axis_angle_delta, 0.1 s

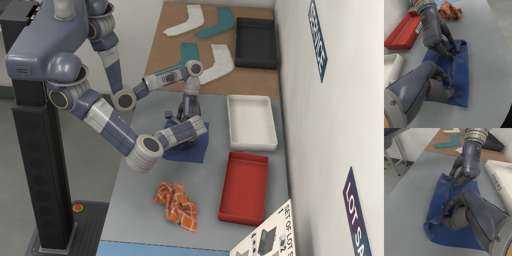R 389 41 816, -44 2 -90, 22 97 -9, 10, tips 15 29 125, 16 64 125, 6 44 70, -10 40 63, -21 39 57. L 396 167 816, -37 2 -93, -40 90 18, 8, tips 15 -30 124, 16 -62 125, 7 -44 69, -10 -42 61, -22 -40 55. Base. Camera 508 -1518 2175, -3 78 -63, 100 7 4

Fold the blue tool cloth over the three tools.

right position: 0.1 -0.4 0.1; gripper: 1.8; thumb: 0.0 -0.5 0.0; index: -0.1 0.8 0.0; middle: 0.0 -0.1 0.1; ring: 0.0 0.1 0.2; little: 0.1 0.0 0.2
left position: 0.0 0.3 0.1; rotation: -0.26 -0.93 0.25 0.1; gripper: 1.8; thumb: 0.0 0.7 0.1; index: -0.1 -0.9 0.1; middle: 0.0 0.1 0.4; ring: 0.0 0.1 0.4; little: 0.0 0.0 0.2
base: 0.0 0.0 0.0
